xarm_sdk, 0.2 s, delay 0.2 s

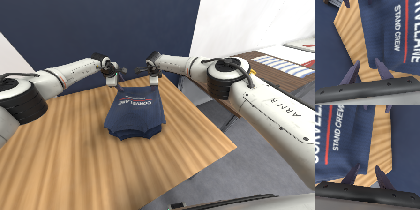R 754 -65 110, 54 0 -84, 84 -9 54, 60. L 775 142 110, 53 -10 -84, -84 8 -54, 60. Base. Head -8 45. Camera 151 -11 519, 70 -10 -71, -14 -99 0
right.set_servo_cartesian([754.1, -65.0, 110.0, 147.4, -2.4, 85.7])
right.set_gripper_position(400)
left.set_servo_cartesian([775.3, 142.4, 110.1, -147.4, -2.5, -97.0])
left.set_gripper_position(397)
base.move(0.0, 0.0, 0.0)
head.move(-8.1, 45.1)

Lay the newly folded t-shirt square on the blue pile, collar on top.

right.set_servo_cartesian([734.7, -68.1, 144.3, 151.0, -2.7, 85.5])
left.set_servo_cartesian([757.0, 148.3, 143.7, -151.1, -2.4, -97.4])
base.move(-0.1, 0.0, 0.0)
